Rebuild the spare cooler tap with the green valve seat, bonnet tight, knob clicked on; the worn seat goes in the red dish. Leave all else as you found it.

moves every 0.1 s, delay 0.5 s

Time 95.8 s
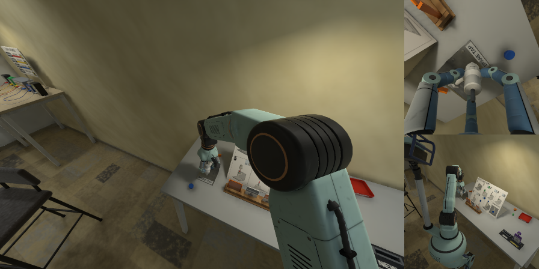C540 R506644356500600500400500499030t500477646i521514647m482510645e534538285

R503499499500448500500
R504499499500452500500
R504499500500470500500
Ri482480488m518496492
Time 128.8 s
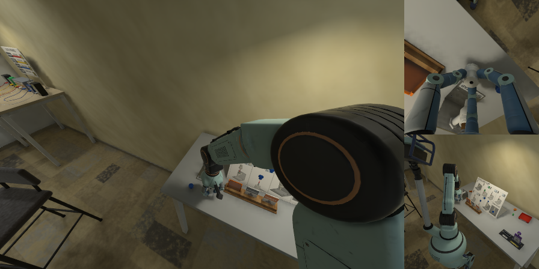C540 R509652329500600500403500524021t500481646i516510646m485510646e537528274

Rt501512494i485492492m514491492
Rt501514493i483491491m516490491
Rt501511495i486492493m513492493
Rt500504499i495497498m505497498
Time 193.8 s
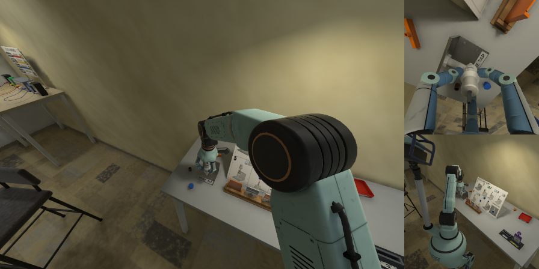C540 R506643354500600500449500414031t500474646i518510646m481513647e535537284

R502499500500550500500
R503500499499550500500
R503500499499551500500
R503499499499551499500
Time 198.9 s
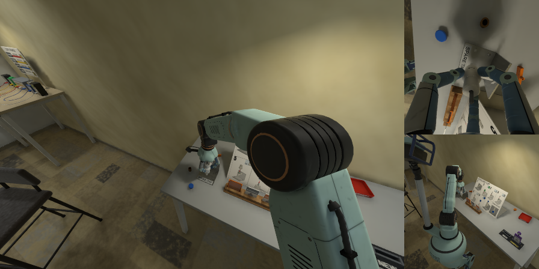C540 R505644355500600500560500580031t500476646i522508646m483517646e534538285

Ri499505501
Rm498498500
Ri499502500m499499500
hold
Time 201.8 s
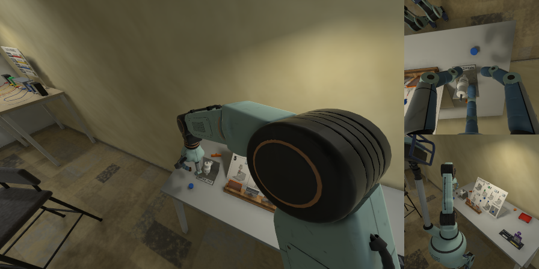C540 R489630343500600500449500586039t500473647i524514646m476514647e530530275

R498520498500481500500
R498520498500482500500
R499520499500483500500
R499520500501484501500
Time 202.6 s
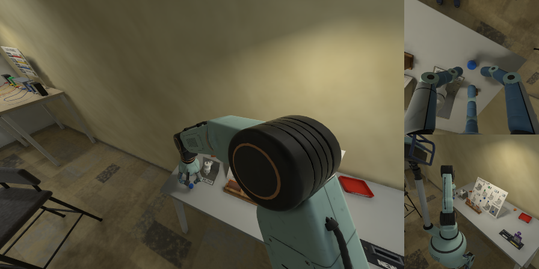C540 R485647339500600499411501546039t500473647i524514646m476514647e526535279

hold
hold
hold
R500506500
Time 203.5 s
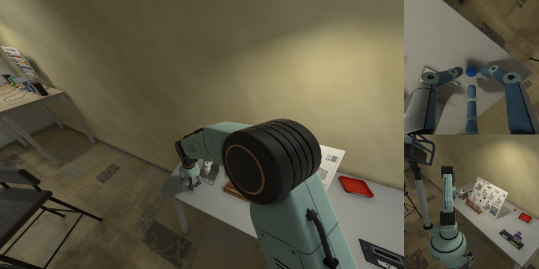C540 R485655339500600500406500535039t500473647i524514646m476514647e524539282

hold
hold
Rt500505500i496498500m504497500
hold
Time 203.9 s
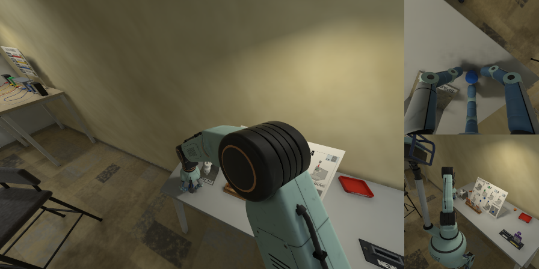C540 R485661339500600500406500535039t500473647i524514646m476514647e523541284

Rt500505500i496497500m505497500
Rt500505500i496497500m505497500
Rt500505500i496497500m505497500
Rt500505500i496498500m505497500
Rt500505500i496498500m505497500
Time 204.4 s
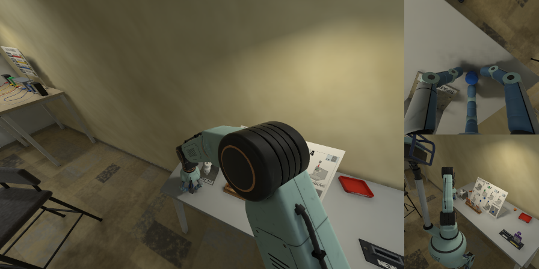C540 R485661339500600500406500535036t500475647i523513647m478513647e523541284

Rt500505498i493496497m507496497
Rt500516491i480489488m520488487
Rt500525484i469482477m531482475
Rt500527483i467481474m533481473
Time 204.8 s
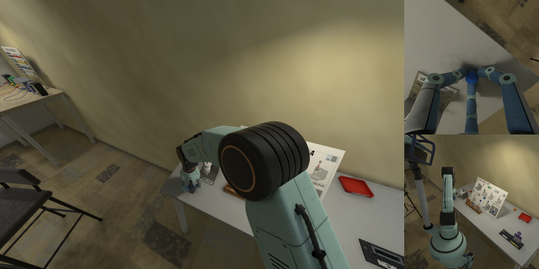C540 R485661339500600500406500535024t500481647i518510647m483510647e523541284

hold
hold
R501489501500499500500
R502478502
R506470505500498500500
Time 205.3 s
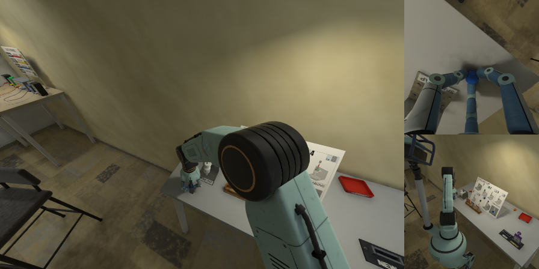C540 R485661339500600500406500535019t500483646i517509646m485509646e523541284

R511465508500496500500
R514460511500496500500
R517457513500496500500
R519456514500495500500
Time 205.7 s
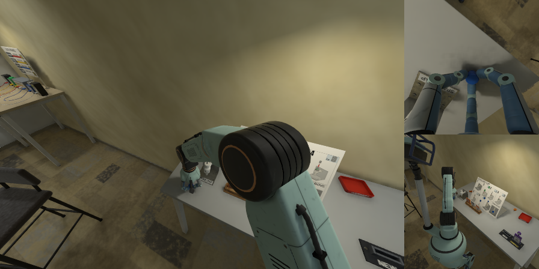C540 R485659339500600500406500534019t500484646i516509646m485509646e523540284

R519457515499495500500
R519460516499496499500
R519464515500496499500
R518472514500497500500
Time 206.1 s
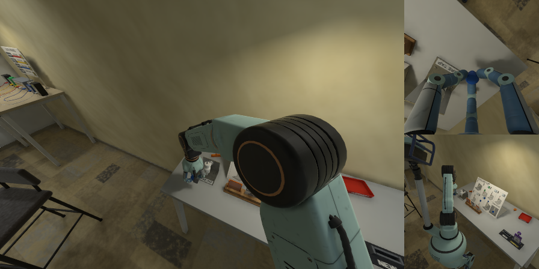C540 R489644343500600500405500530019t500484646i516509646m485509646e528534279

R516479512500497500500
R511492509
R507503506500499499500
hold
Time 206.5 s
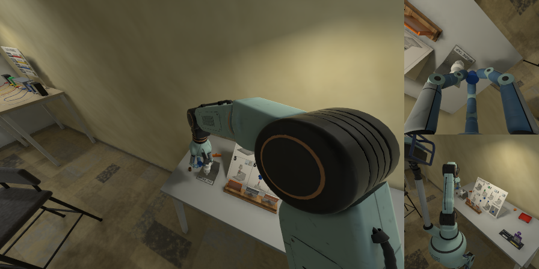C540 R498625349500600500403500523019t500484646i516509646m485509646e534530276

R501502501
hold
hold
hold
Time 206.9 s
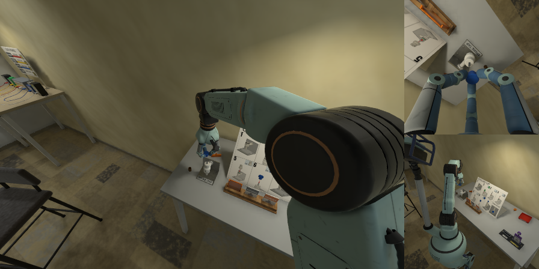C540 R505616354500600500402500519019t500484646i516509646m485509646e537530277

R500510500
R500520500
R500521501
R501517501
R501512500
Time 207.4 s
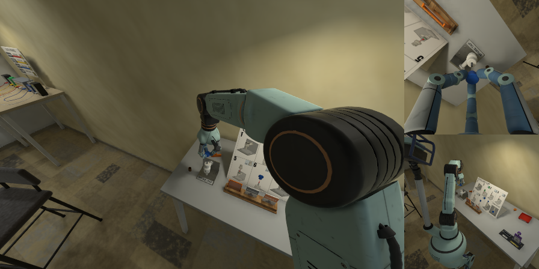C540 R506617355500600500402500519019t500484646i516509646m485509646e537530277

R500509499
R500507500
R500507500
R500508500
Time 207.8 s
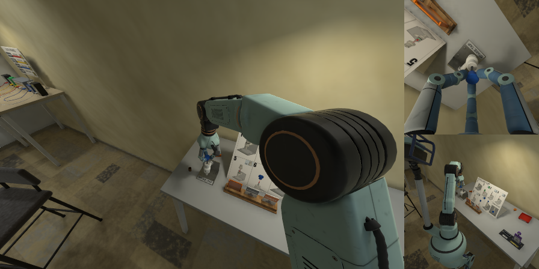C540 R506624355500600500402501519019t500484646i516509646m485509646e536532279

R500507500
R500507500
Rt500525485m532482474
hold
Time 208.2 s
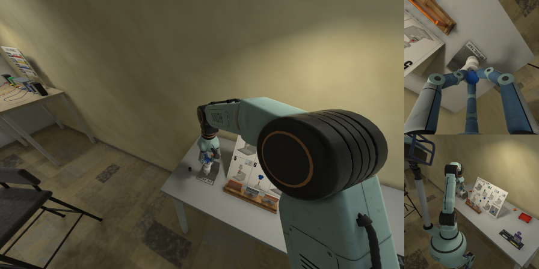C540 R506628355500600500402500519019t500484646i516509646m485509646e536533280

hold
R500502500
R500499500
R500498500
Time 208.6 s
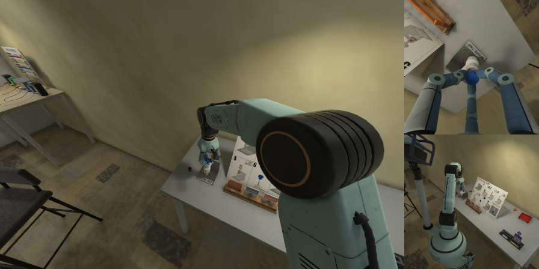C540 R506629356500600500402500519019t500484645i516509646m485509646e536533281

R500497500
R500497500
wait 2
R500499500t500513494i482489490m518490490
R500501500t500501500i499500500m501500500
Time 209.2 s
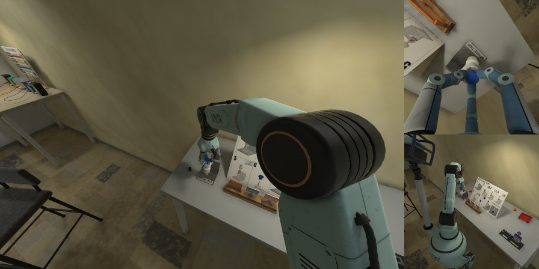C540 R506629355500600500402500519019t500484646i516509646m486509646e536533280

Rt500498500i502501500m498501500
Rt500496500i503502500m497502500
Rt500493499i505503499m494503499
Rt500492500i505503500m493503500
Rt500495500i503502500m495502500
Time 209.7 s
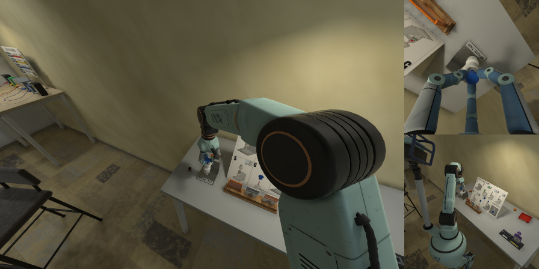C540 R506629355500600500402500519020t500483646i517509646m485509646e536533280

Rt500498501
hold
hold
R500489500t500502499i498499499m503498499
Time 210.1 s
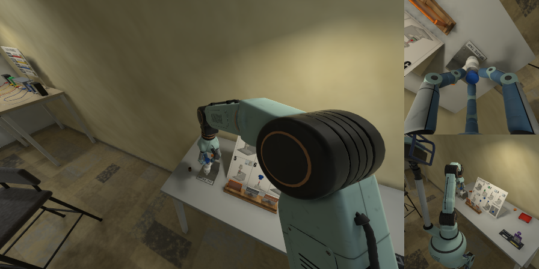C540 R506629355500600500402500519030t500477646i521512646m481511646e536533281

R498479501500499500500t500510496i488493495m513493495
R486478505500498500500t500504499i497498499m504498499
R473485510500497500500t500510496i488493495m512493494
R464501515500497500500t500499501i501500501m500500501
R460517517500497500500t500506498i492495497m509495497
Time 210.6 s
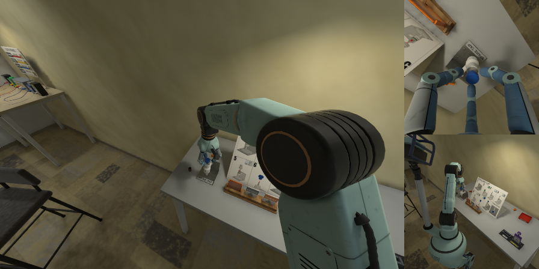C540 R506628355500600500402501519036t500474647i523513646m477513646e536533281

R465532515500496501500t500494503i507504504m492505504
R473540511500496501500
R482543507501497501500
R489544504501497500500
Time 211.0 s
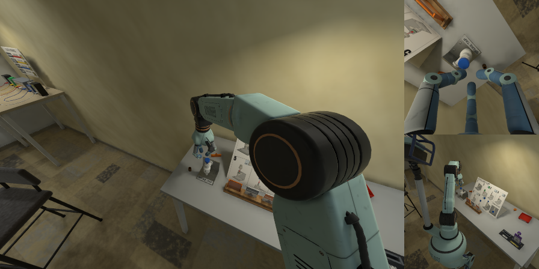C540 R498620359500600500401500515016t500482644i514508643m487507643e533534281

R495539502501497500500
R498532501
R500524500500499501500
R500517500
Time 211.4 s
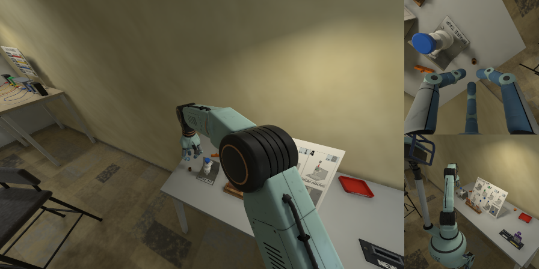C540 R484635364500600499401500510025t500479646i518510646m483510645e524547290

R500509500
hold
hold
hold
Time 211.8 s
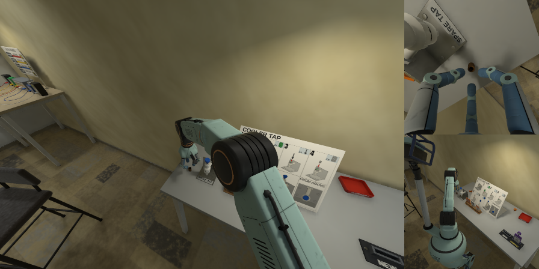C540 R482651365500600500400500507030t500477646i520511646m480511646e520554294

hold
R500506501
R500511501
R500513501
R501511500
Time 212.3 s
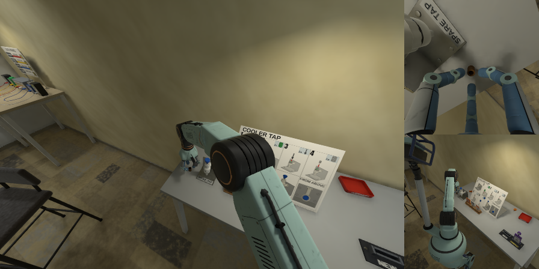C540 R481654365500600500400500506030t500477646i520511646m480511646e520556295

R501506500
R500502500
hold
hold
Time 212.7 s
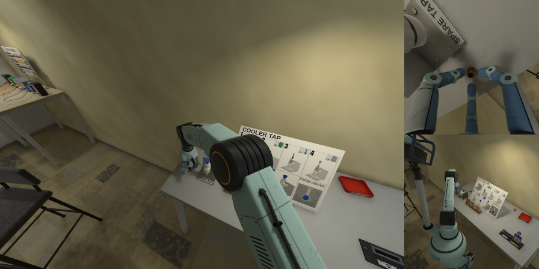C540 R481657365500600500400500506030t500477646i520511646m480511646e520558296

Rt500504500i496498500m503498500
hold
Rt500504500
Rt500504500i496498500m503498500
Rt500504500i496498500m503498500
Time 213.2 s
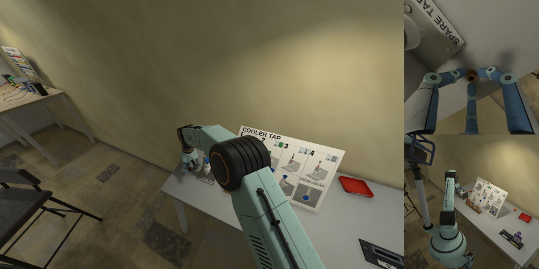C540 R482660365500600500400500506030t500477646i520511646m480511646e520559297

Rt500504500i496498500m503498500
Rt500504500i496498500m504498500
Rt500504500i496498500
Rt500501499i498498499m502499499
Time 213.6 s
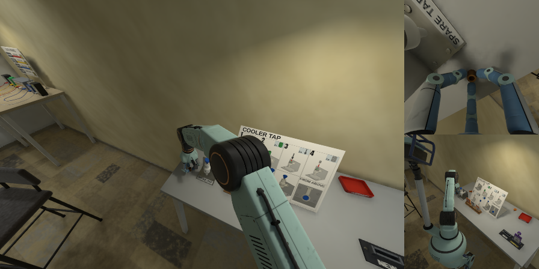C540 R482660365500600500400500506022t500481646i516509646m483510646e520559296

Rt500504497i494496496m506497496
Rt500507495i490494493m510494494
Rt500508496i489494494
Ri490495495
hold
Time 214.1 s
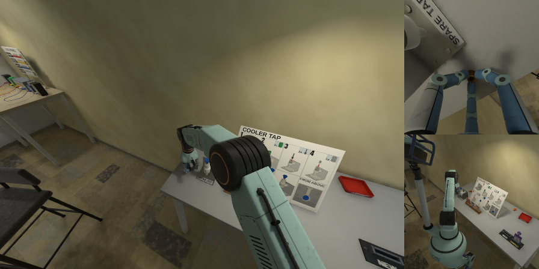C540 R482660365500600500400500506015t500486647i513508647m486508647e520559297

hold
R499490496500501500500i491494495
R498481490501502500500
R499477478501503499500
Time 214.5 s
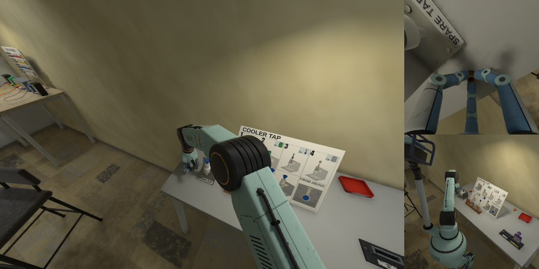C540 R482660365500600500400500506013t500486646i512507646m486507646e520559296

R501477467501506499500
R507476460502507500500
R517477457502507500500
R526478458501508499500
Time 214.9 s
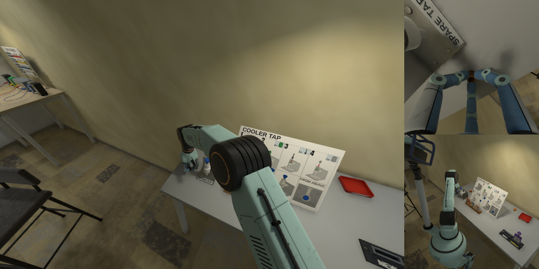C540 R482658364500600500400500507013t500486646i512507646m486507646e520558296

R532480462501508499500
R538483466501508499500
R542485469501508499500
R545487473501508499500
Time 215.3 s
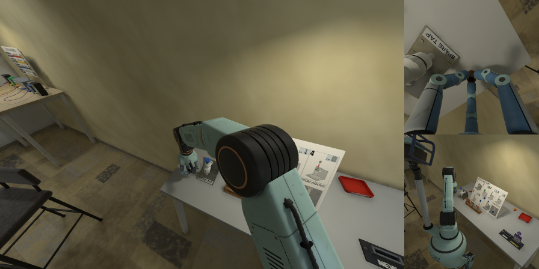C540 R483648352500600503401500514013t500486646i512507646m486507646e523542285

R547488475501508499500
R549490478501508499500
R550491479501508499500
R550492481501509499500
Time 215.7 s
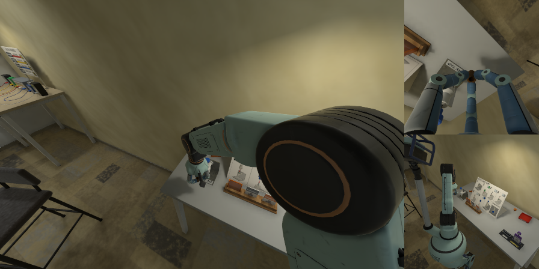C540 R496639335501600506404499526013t500486646i512507646m486507646e533526270

R551493484501508498500
R552494486501508498500
R552495487501508499500
R553495488502508499500
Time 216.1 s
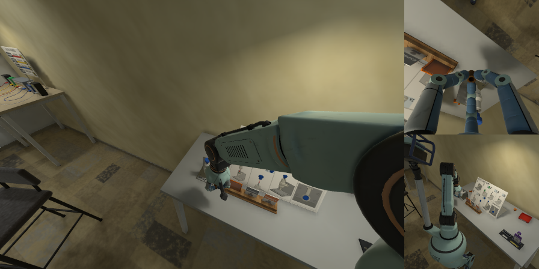C540 R517634324502600509407499538013t500486646i512507646m486507646e545517257

R554496489502508498500
R554496490502508498500
R553497492502508498500
R555498493501509498500
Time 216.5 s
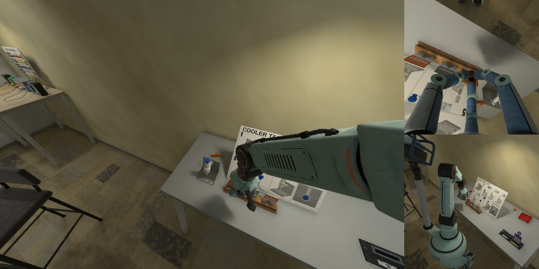C540 R539631316504599511413498549013t500486646i512507646m486507646e552513244

R555498494501509499500
R555499495502508499500
R556499496502508498500
R555500498502508498500
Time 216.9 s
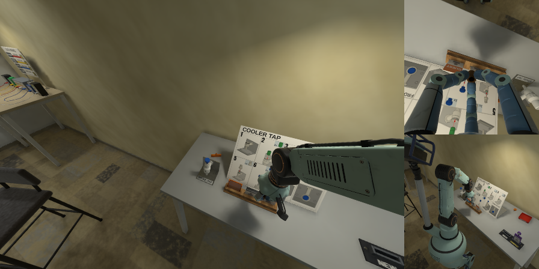C540 R563629311506599513419497559013t500486646i512507646m486507646e554511236

R556500499502508498500
R556501499502508498500
R556502500502508498500
R556502502502508498500
